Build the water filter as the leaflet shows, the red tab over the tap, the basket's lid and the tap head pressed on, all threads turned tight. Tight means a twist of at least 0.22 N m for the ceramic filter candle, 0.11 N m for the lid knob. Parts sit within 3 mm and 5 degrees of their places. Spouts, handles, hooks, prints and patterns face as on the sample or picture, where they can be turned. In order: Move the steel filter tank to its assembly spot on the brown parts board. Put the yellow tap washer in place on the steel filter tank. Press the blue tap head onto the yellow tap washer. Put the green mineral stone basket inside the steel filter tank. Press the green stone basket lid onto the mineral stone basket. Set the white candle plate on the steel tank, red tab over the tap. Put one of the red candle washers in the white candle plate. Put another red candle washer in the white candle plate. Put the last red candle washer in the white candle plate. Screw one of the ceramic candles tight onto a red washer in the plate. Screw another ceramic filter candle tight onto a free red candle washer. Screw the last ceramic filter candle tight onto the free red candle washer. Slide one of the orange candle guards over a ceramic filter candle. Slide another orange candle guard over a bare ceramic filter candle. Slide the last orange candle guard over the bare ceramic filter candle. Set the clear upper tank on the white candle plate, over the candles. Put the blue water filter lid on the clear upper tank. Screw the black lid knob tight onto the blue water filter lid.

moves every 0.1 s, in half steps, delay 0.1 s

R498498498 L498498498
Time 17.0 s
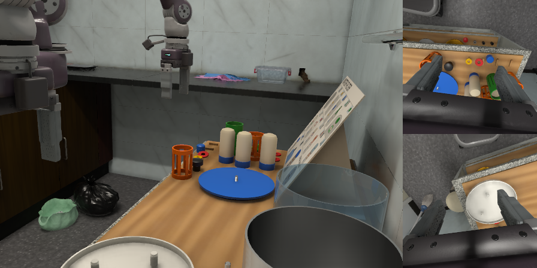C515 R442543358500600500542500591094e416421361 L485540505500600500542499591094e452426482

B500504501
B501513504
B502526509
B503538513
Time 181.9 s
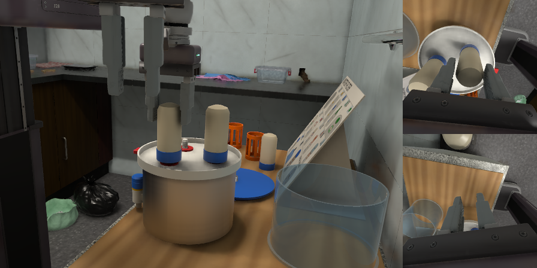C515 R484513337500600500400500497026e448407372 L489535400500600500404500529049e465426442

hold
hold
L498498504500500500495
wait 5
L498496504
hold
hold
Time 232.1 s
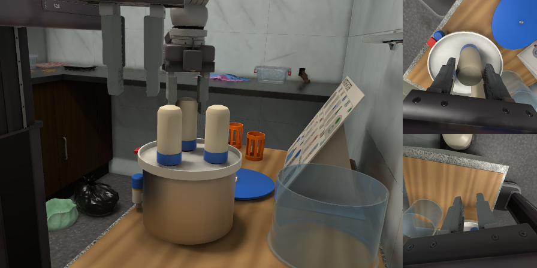C515 R484513337500600500400500497026e448407371 L496535421500600500594500535051e472420452

L498498502500396500500
L498498502500396500500
L498500502500394500500
L498500502498394500500
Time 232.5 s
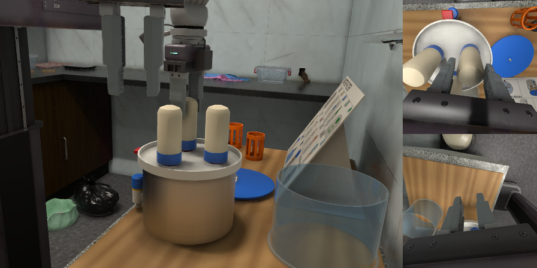C515 R484513337500600500400500497026e448407371 L496535421501600500550500586051e472419452

L498498504498394500500
L498498504500394500500
L500498502500394500500
L500498502500396500500
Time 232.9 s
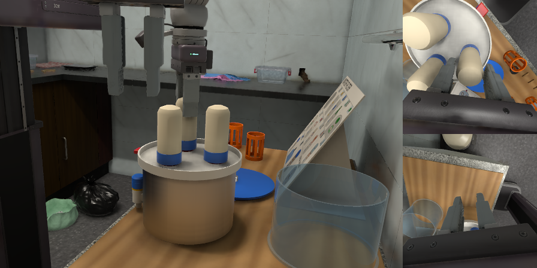C515 R484513337500600500400500497026e448407371 L496535421500600499474501597051e472419452

L498498502500396500500
L498498502500394500500
L498498502500394500500
L498498504500394500500
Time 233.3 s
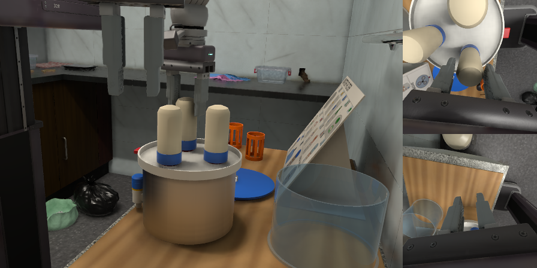C515 R484513337500600500400500497026e448407371 L496535421500600500409500541051e472419452

L498500504500398500500
L498500502498416500500
L498498502500440500500
L498498502500468500500
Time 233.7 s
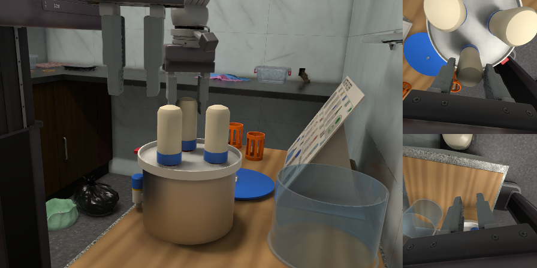C515 R484513337500600500400500497026e448407371 L496535421500600500403500477051e472420452

hold
hold
L500498504500500498487
hold
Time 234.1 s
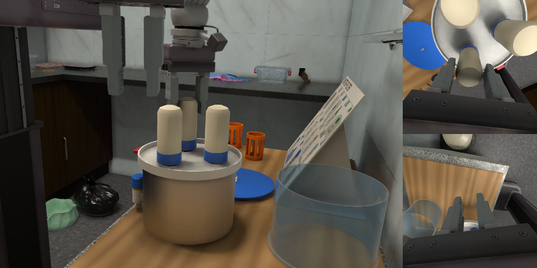C515 R484513337500600500400500497026e448407371 L496535421500600499410500457051e472420452

hold
L498498502
hold
L498498502500502500494
hold
L498498502500500500500
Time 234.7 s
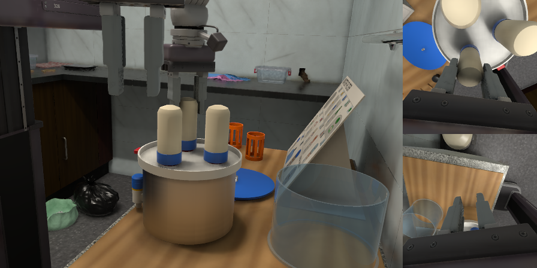C515 R484513337500600500400500497026e448407371 L496535421501600499410500457043e472419452

hold
L498500502500502500500
L498506502500516500500
L498512502500534500500
L498514502500562500500
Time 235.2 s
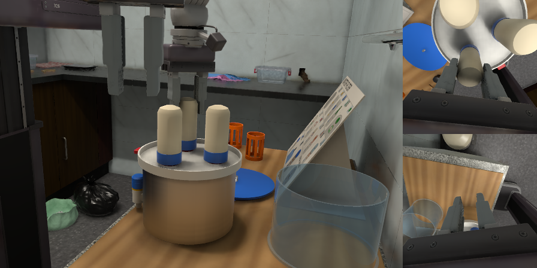C515 R484513337500600500400500497026e448407371 L496535421501600499409500459043e472420452

L498514502500588500500
L498514502500602500500
L498514502500604500500
L498514502500604500500
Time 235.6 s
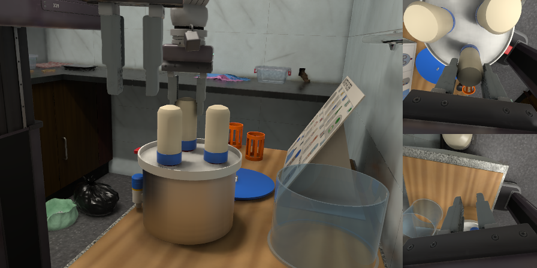C515 R484513337501600500400500497026e448407371 L496535421500600499402501519043e472420452

L498514502500604500500
L498514502500604500500
L500514502500604500500
L500514502500604500500
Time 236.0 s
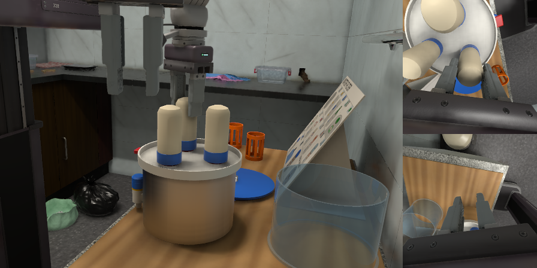C515 R484513337501600500400501497026e448407371 L496535421500600499434501575043e472420452

L500514502500604500500
L500514502500604500500
L500514502500606500500
L500514502500606500500
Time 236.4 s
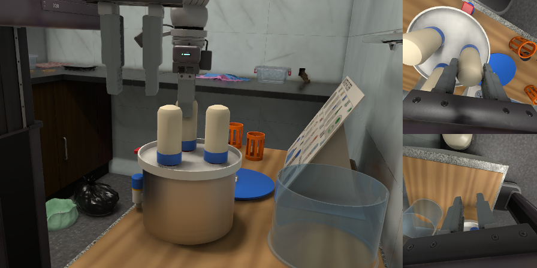C515 R484512337501600500400501497026e448407371 L495535421500600500505500600043e472420452

L500512500498604500500
L500512500498604500500
L500512500498604500500
L500512500498604500500
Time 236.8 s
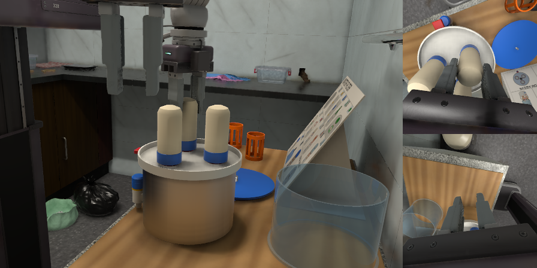C515 R484513337501600500400501497026e448407371 L496535422500600500579500561043e472420452

L500512500498604500500
L498512500498604500500
L498512500498604500500
L498512500498604500500
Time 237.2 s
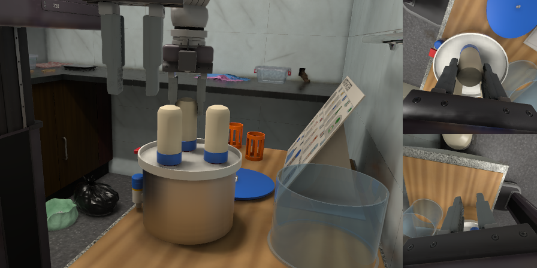C515 R484512337501600500400501497026e448407371 L496535422500600500600500499043e472420452

L498512500498600500500
L498512500498584500500
L498512500498560500500
L498512500498534500500
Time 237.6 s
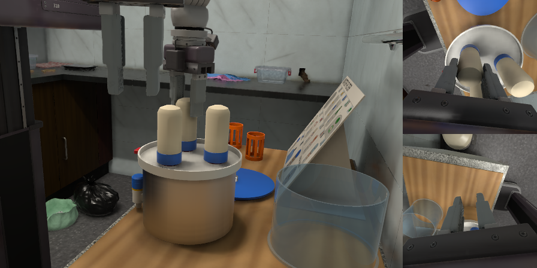C515 R484513337500600500400500497026e448407371 L496536422500600500569500428043e472420452

hold
hold
hold
L498504502500502500500
L498500502500500500500
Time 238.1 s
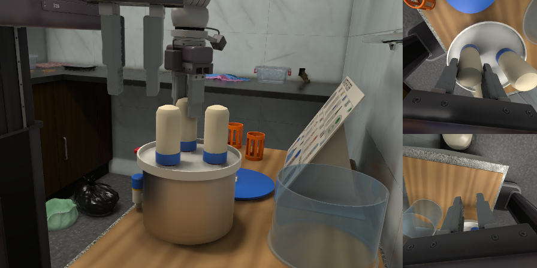C515 R484513337500600500400500497026e448407371 L496536421500600499559499419043e472420452

L498498504500496500500
L498498504500494500500
hold
hold
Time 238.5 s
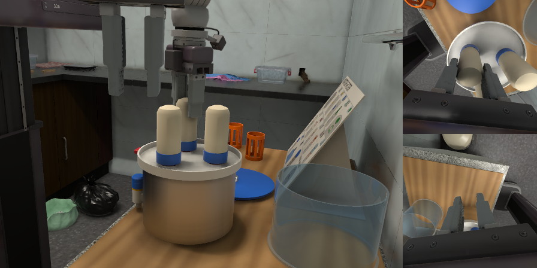C515 R484513337500600500400500497026e448407371 L496536421500600499560499420043e472420452

hold
L498498504
hold
hold
L498498506
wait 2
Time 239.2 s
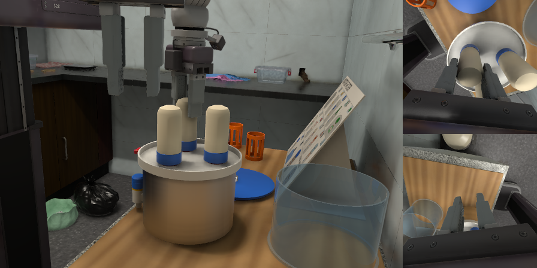C515 R484513337500600500400500497026e448407372 L496536421500600499561499420043e472420452

hold
L498498504500500500511
hold
hold
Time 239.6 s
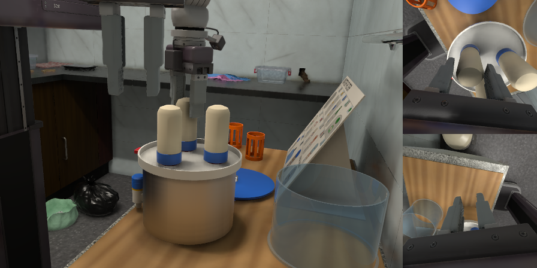C515 R484513337500600500400500497026e448407372 L496536422500600499561500420054e472420452

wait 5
L498498502
L498498500
hold
hold
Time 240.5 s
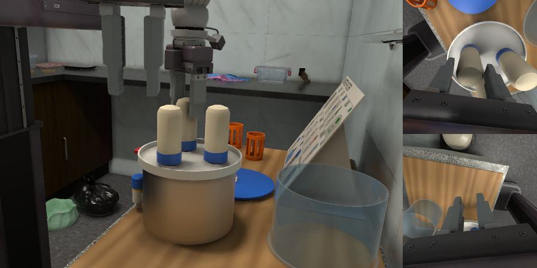C515 R484513337500600500400500497026e448407371 L496536422500600499561500420054e472420452

hold
L498486504
L498470504
L500450502
L499434508500498500504
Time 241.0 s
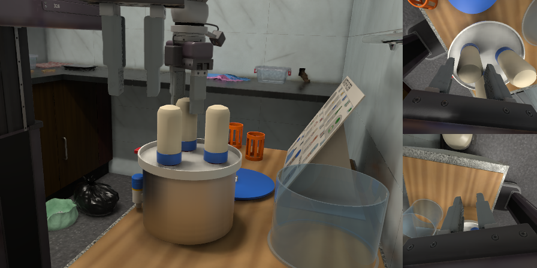C515 R484513337500600500400500497026e448407371 L496533422500600499561499420054e471417453

L496434534
L494450563500498500500
L492490587500498500500
L490530599502498500503
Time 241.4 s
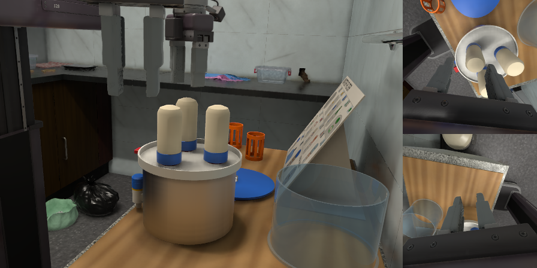C515 R484513337500600500400500497026e448407371 L495521426501600499561499421058e469406460

L492554599502498500500
L492562595
L492568589502498500500
L491574585502498500504
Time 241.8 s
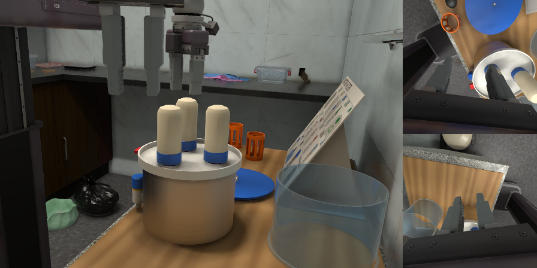C515 R484513337500600500400500497026e448407371 L494528446500600499563499422061e474408466

L491582577
L492588567500498498500
Re502500500 L495590546e523586519
L498586526500498500500
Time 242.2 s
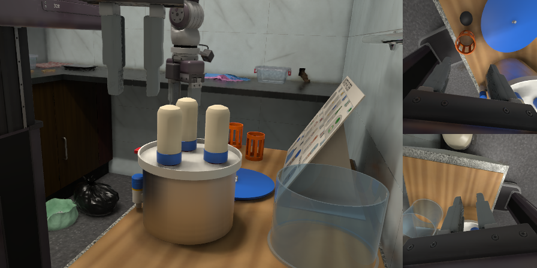C515 R484513337501600500400501497026e448407371 L493547464500600500564500423065e483421470

L499564512
L498538504500500498503
Re502500500 L498518502e483522509
Le486508507
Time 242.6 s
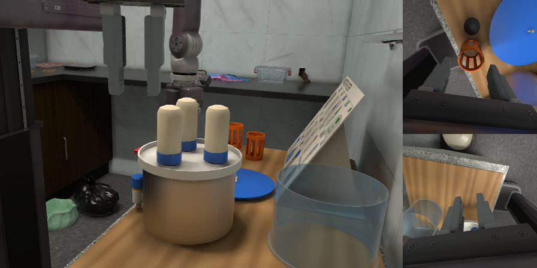C515 R484513337501600500400501497026e448407371 L492561467500600500564500423065e485435472

hold
hold
hold
hold
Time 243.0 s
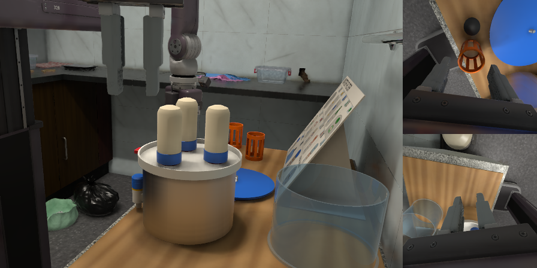C515 R484513337500600500400500497026e448407371 L492563467501600500564500423068e483436473

hold
hold
L500510502
L500526500
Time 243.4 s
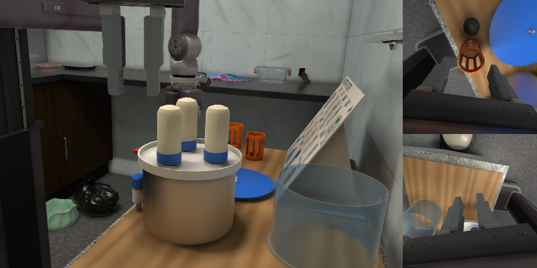C515 R484513337500600500400500497026e448407371 L492563467501600500564499423068e483436473

L500546500
L498558500
L498550502
L498532502
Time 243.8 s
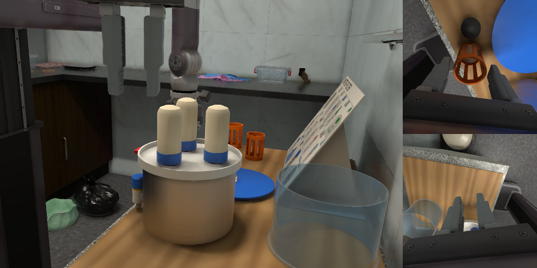C515 R484513337500600500400500497026e448407371 L493573467500600500564500423068e483446472

L498514504
L498504502
hold
L498498502500500500482
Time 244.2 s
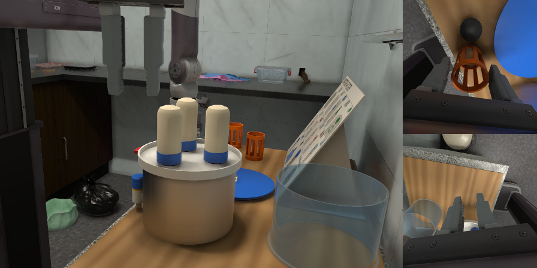C515 R484513337500600500400500497026e448407371 L493577467501600500564500423068e483450473

hold
hold
hold
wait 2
L500486502
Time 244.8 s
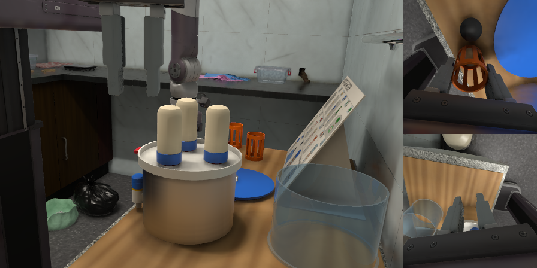C515 R484513337500600500400500497026e448407371 L493576467501600500564500423054e483450473

L500470502
L498444502
Re502502498 L498422502e504424498
Re502504500 L498404502e504406496
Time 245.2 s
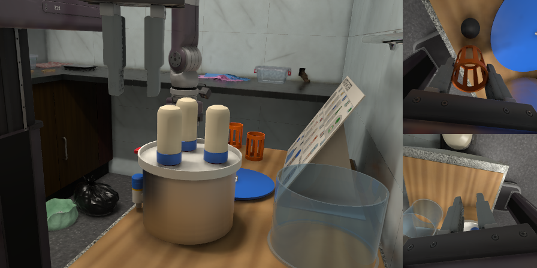C515 R484513337500600500400500497026e448407371 L493570467501600500564499423054e482444473

Re500506500 L498394500500502500500e502396498
L498390500
L500392496
L503394484500502502500
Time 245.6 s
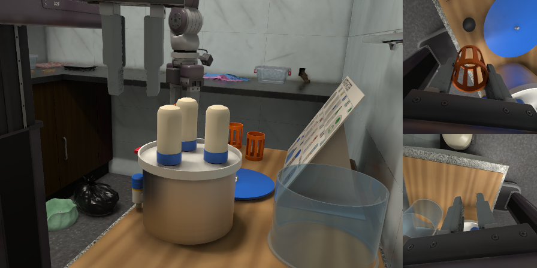C515 R484513337500600500400500497026e448407371 L493545467502600500564499423054e481422473

L508396471
L513404455500502502500
L516414439500502502500
L521428424
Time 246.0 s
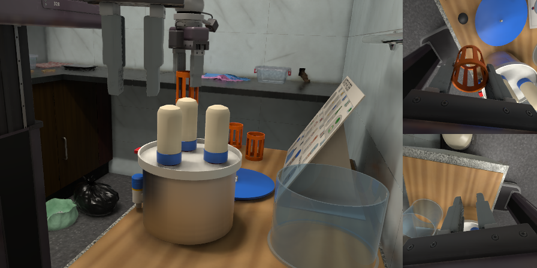C515 R484513337500600500400500497026e448407371 L495524459501600500562499422054e474404475

L524440412500502500500
L526452404500502500500
L528460402
L528466402498502500500
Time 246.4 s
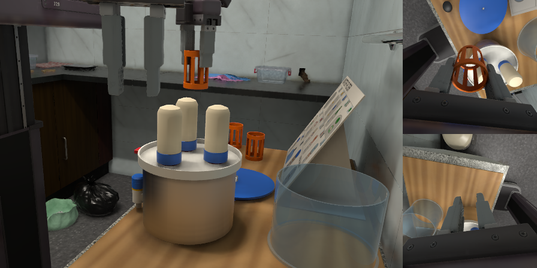C515 R484513337500600500400500497026e448407371 L500512440501600501561500421054e469399469

L528468402
L528474402498502500500
L528484402
L524504412498502500500
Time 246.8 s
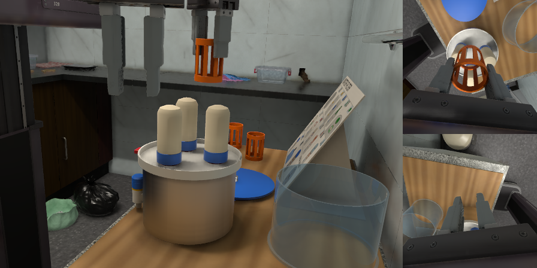C515 R484513337501600500400500497026e447407372 L507506418500600501560500420054e470404460

L520524431
L512532461498502498500
L505530488
L500516502
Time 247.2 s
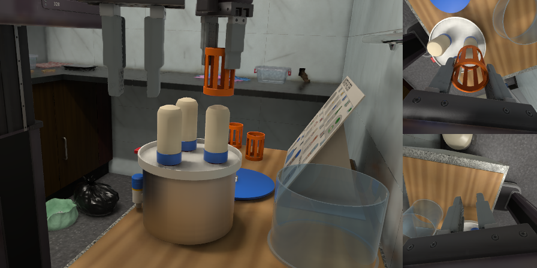C515 R484513337500600500400500497026e447407372 L510511405500600501559500419054e473415451

hold
hold
L498500502
hold
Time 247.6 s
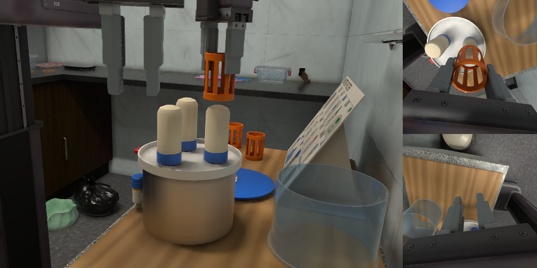C515 R484513337500600500400500497026e447407372 L510512405501600500559500419054e474417451

hold
L498510504
L498524504
L500544504
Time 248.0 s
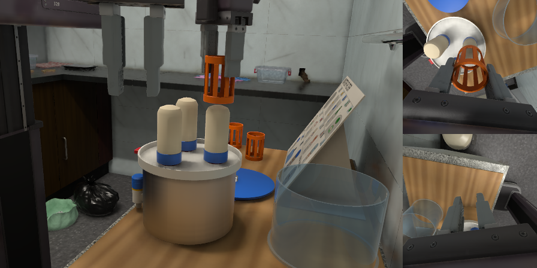C515 R484513337500600500400500497026e447407372 L510513405501600500559500419054e474417450

L500560504
L500570502
L498572502
L498556502
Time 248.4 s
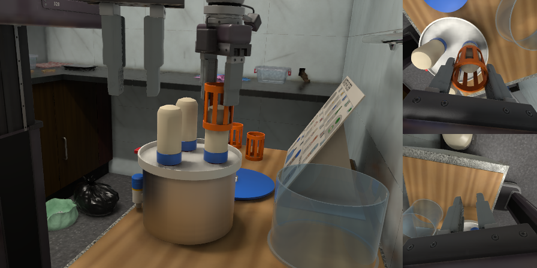C515 R484513337500600500400500497026e447407372 L511526405500600501559500419054e476426448

L496534504
L498514504
L498504504
hold
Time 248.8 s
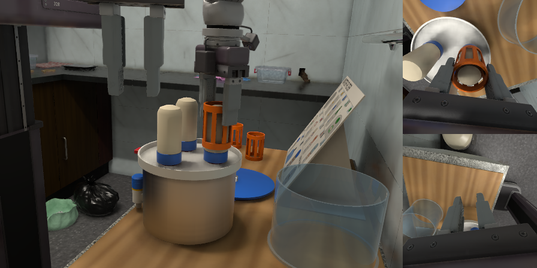C515 R484513337500600500400500497026e447407372 L511535405501600500559500419054e477432447

hold
L498506502
L496514502
L496520502
L498522502
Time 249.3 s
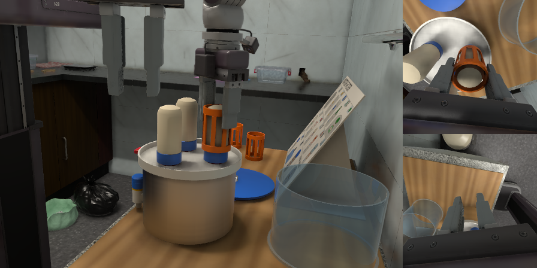C515 R484513337500600500400500497026e447407372 L510537405501600500559500419054e477434446

L500524504
L500520504
L498512504
L498502502
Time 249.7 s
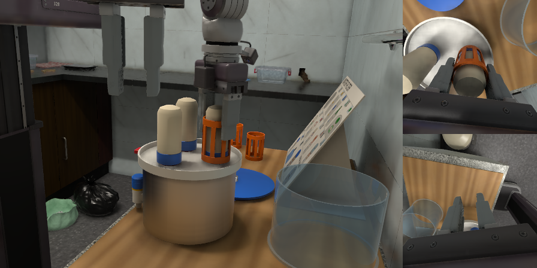C515 R484513337500600500400500497026e447407372 L511542405501600500559500419054e478438446

hold
hold
L498498502500500500510
hold
hold
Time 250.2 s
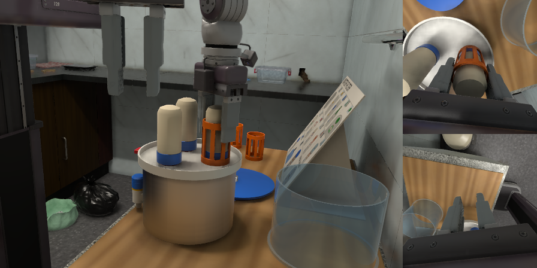C515 R484513337500600500400500497026e447407372 L511542405501600500559500419063e478438446

hold
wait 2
L498484502
L498468502
L498450502
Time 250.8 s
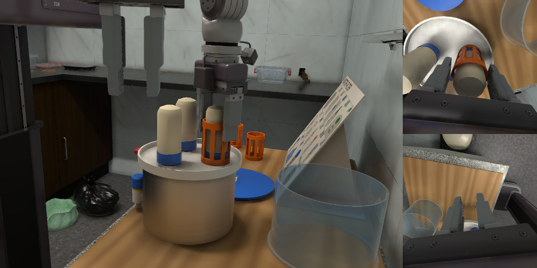C515 R484513337500600500400500497026e447407372 L511540405501600500559500419064e478438446

L498436504
L500426506
L503426514
L513446545500502500500
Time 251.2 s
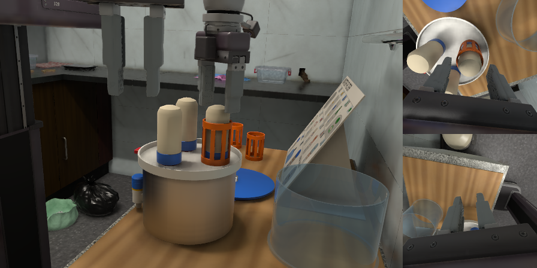C515 R484513337500600500400500497026e447407372 L511527406501600500559499419064e476427448

L525472581
L535498600
L537518606
L535530606
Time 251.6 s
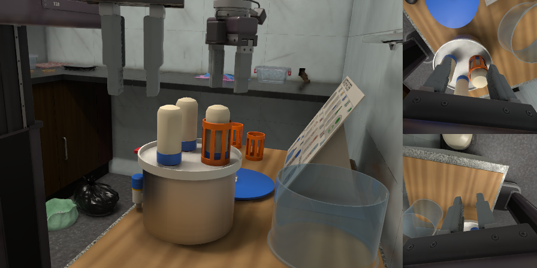C515 R484513337500600500400500497026e448407372 L516522419501600500559499419064e479418456

L533534602500502500500
L533534600
L535536602
L535536604
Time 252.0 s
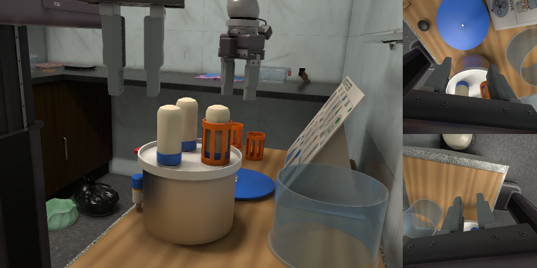C515 R484513337500600500400500497026e447407371 L524530443500600499558499418064e486418467

L535536604502502500503
L535536604
L535536602
L533536602
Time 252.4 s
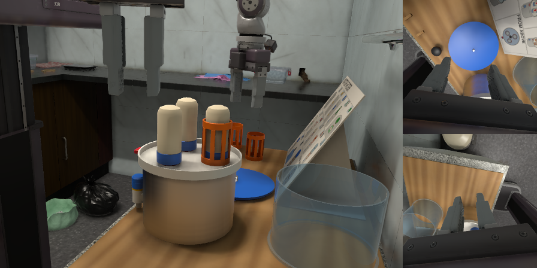C515 R484513337500600500400500497026e447407371 L532538465500600500557500418067e494423478

L535536602500502498500
L535536602
L535536602
L535540600
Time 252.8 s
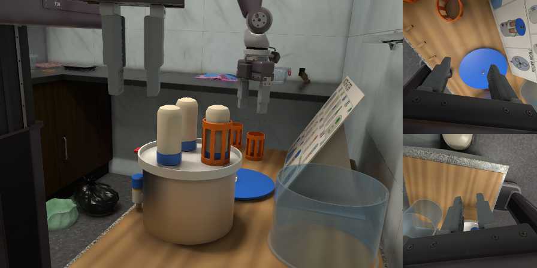C515 R484513337500600500400500497026e447407371 L539546487500600499556499417067e500430492

L534544596
L530548584502502498500
L522552569
L513546541
